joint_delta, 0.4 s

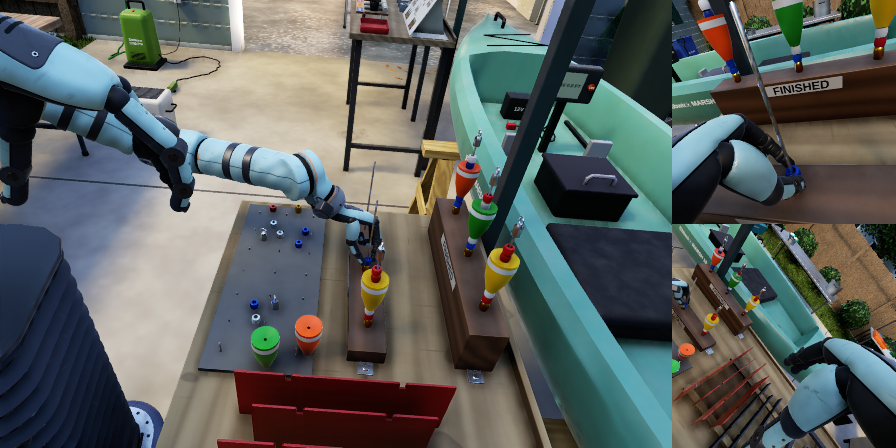R joints 146 91 -99 123 -108 96 -149, 408 -229 446, 0 0 -100, 100 0 0, 81, tips 13 -10 103, 18 89 104, 3 90 105. L joints 57 21 -31 61 42 -60 82, 696 93 60, 17 -47 -86, -94 -34 0, 4, tips 13 -28 104, 13 -51 105, 6 -37 56. Torso joints 240. Base. Camera 515 -477 616, 15 76 -63, 99 -14 7

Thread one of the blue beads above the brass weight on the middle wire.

R499500500499500499500500 L499498499493496508497496t500496499i501505498m500500500 B500500500
